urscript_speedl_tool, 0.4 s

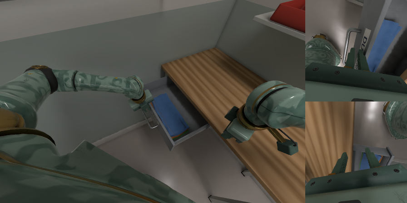R 271 389 158, 15 98 15, -70 22 -69, 50. L -33 542 338, 23 97 11, 86 -26 43, 10. Base. Head 26 54. Camera 1302, 0 81 58, 100 0 0

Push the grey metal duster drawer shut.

speedl(in_tool([0.000, 0.000, 0.000, 0.00, 0.00, 0.00]), a=5) # right
rq_move(138) # right
speedl(in_tool([0.000, 0.061, 0.020, -0.09, 0.00, 0.00]), a=5) # left
rq_move(232) # left
set_base([0.000, 0.000, 0.000])
set_head([0.00, 0.00])
